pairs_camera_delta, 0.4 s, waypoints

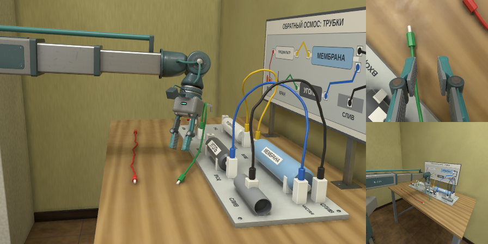R -9 62 985, -21 97 -14, -87 -12 48, 27. Base. Camera 1209, 1 -97 -22

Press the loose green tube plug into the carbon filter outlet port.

position x=+16 y=+25 z=-20 rotation rx=-8.1 ry=-7.1 rz=+2.4 | base forward=+0 left=+0 turn_left=+0.0
